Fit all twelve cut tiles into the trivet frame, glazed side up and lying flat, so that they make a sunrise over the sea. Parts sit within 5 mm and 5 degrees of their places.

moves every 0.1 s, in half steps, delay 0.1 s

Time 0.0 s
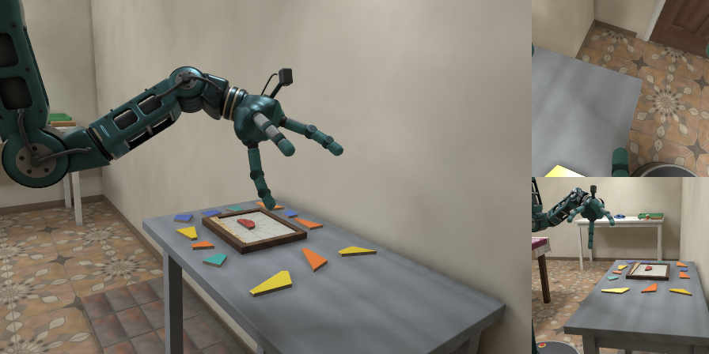C515 R513537405559557443420530447148t500416653i573542653m427542653e410535403

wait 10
R500494500
R500482500e500482500
R500470500e500468500
R500468500e499464499
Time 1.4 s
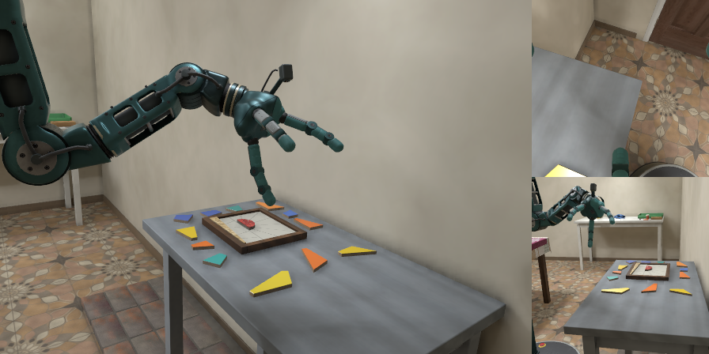C515 R513534405559557443421530447148t500416653i573542653m427542653e411534403

R499482499e499478499
hold
R500500500
hold
hold
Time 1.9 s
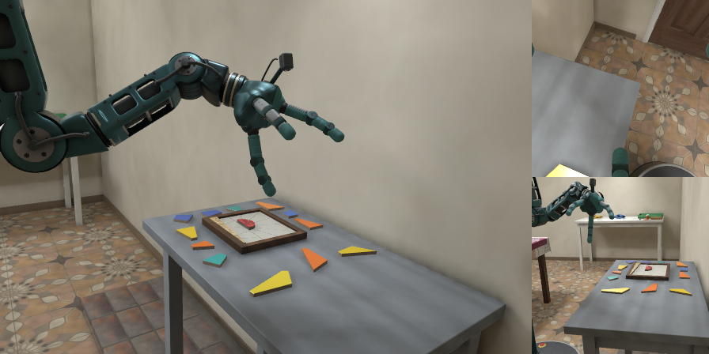C515 R513531405559557443420530447148t500416653i573542653m427542653e410529403

hold
B505500498
B516500494
B532500488
B546499482
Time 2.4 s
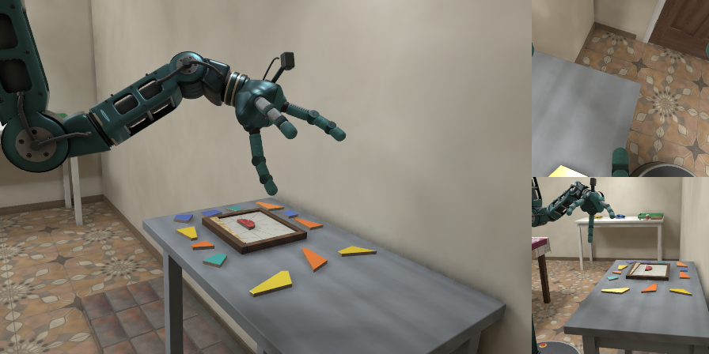C515 R514530405559557443420530448148t500416653i573542653m427542653e413529404

B555499478
B558499477
B556499479
B549499481
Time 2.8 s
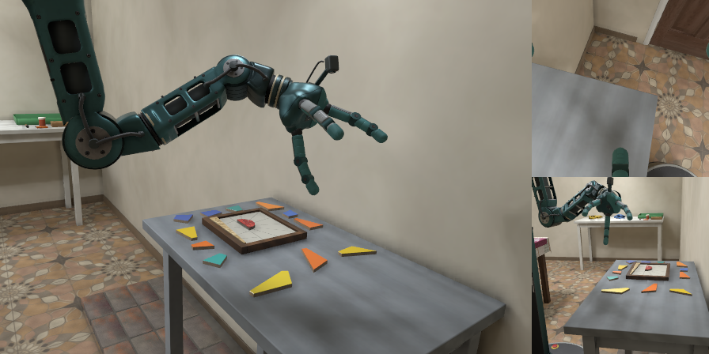C515 R535531410555557440417530452148t500416653i573542653m427542653e432529413

B536499487
B520500493
B509500499
B514500502
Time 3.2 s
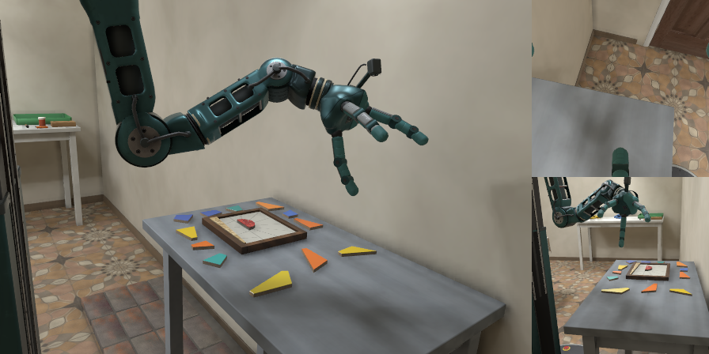C515 R550531411552558437415529456148t500416653i573542653m427542653e447529420

B529500505
B544500507
B554500508
B560500508
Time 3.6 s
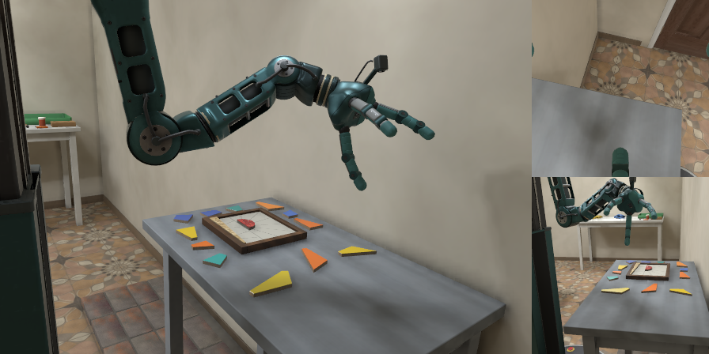C515 R556529416554557438416531455148t500416653i573542653m427542653e456529424

B559500508
B553500508
B543500506
B528500504
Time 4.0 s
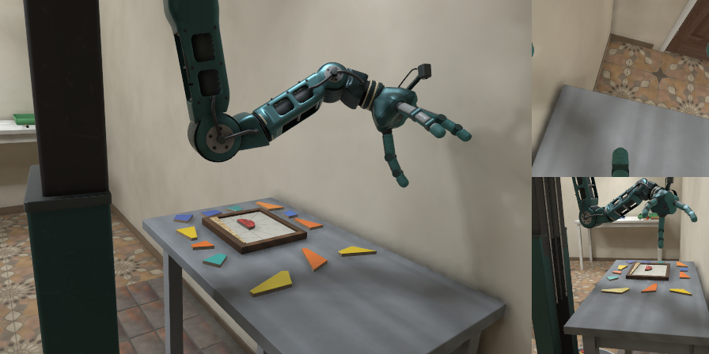C515 R581531431554557439417529453148t500416653i573542653m427542653e477529436

B512500502
hold
hold
hold
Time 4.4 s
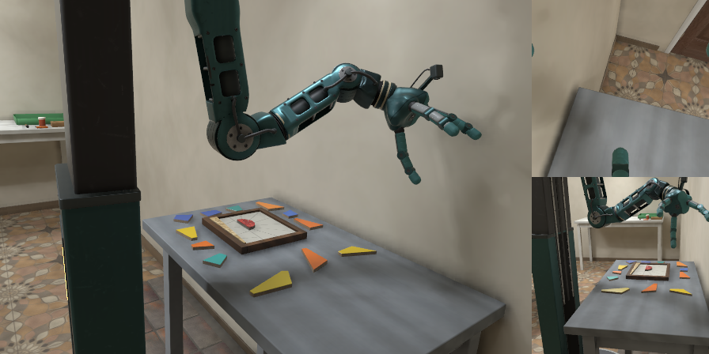C515 R587531436555557439417529452148t500416653i573542653m427542653e483529440

hold
hold
hold
hold
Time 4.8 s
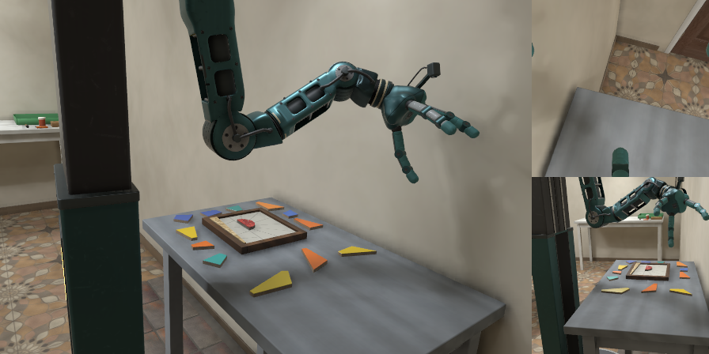C515 R586530435555557440417530453148t500416653i573542653m427542653e483529440

hold
hold
hold
R498512509506494500500t500505500i495497500m505497500
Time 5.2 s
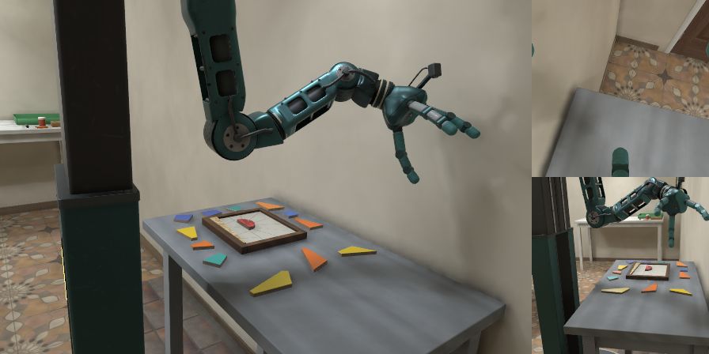C515 R586530435555557439417530453148t500416653i573542653m427542653e483529440

R495524517510488498500t500511500i491495500m509495500
R491534522514482497500t500511500i490494500m510494500
R486540525520478496500t500509500i491495500m509495500
R483544528521478498500t500506500i491495500m509495500
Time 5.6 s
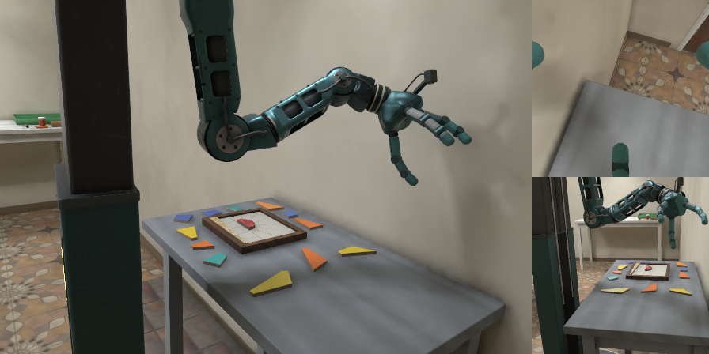C515 R585535438560560447421534448132t500426653i564537653m436537653e479530438

R484546532520480496500t500505500i491495500m509495500
R486548533518480498500t500506500i491495500m509495500
R485548535518482498500t500507500i491495500m509495500
R485548535515482498500t500508500i490494500m510495500
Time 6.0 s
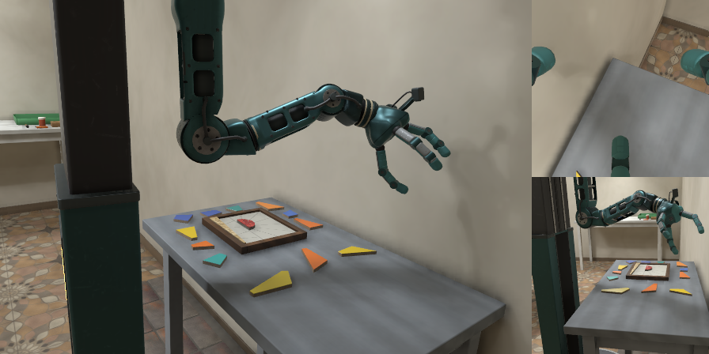C515 R582544445568565466430543443111t500433653i554531653m446531653e470530435

R483550536514484499500t500508500i490494500m510494500
R482552535514486502500t500508500i490494500m510494500
R483550536513486504500t500508500i490494495m510494495
R483552536512488508500t500508500i490494490m510494490
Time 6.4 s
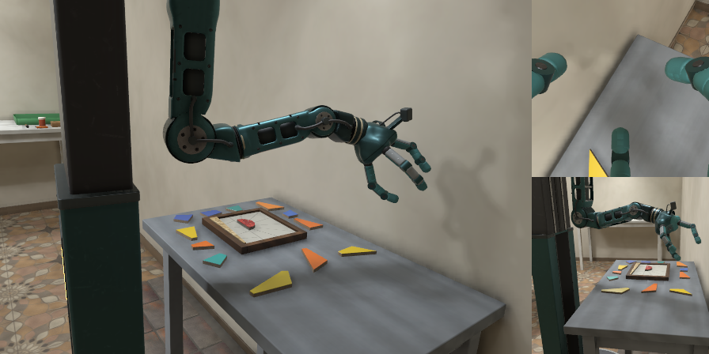C515 R579555453571568481437550440087t500443653i542525653m457525653e464530433

R485552535510490509500t500508500i490494486m510494486
R485554535510492512500t500511494i496498493m504498493
R485554535509492517500t500512490i497498493m504498493
R486554533509494519500t500511488i498499496
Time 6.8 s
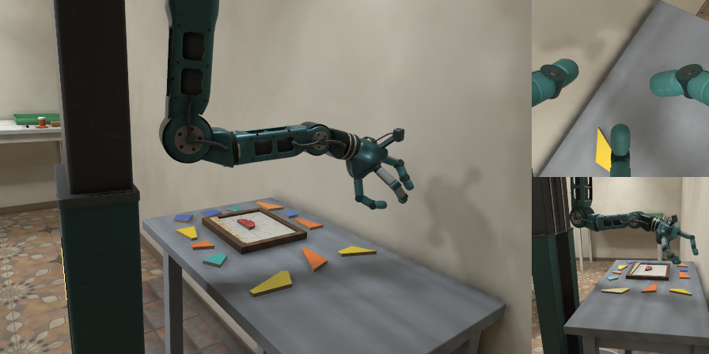C515 R575566460568573492438550440060t500454652i530517640m470517640e463530432

R487552532508494524500t500507492
R486552530508496527500
R486550530505496527500t500502497
R484552529504496528500t500503498i498499499m501499499
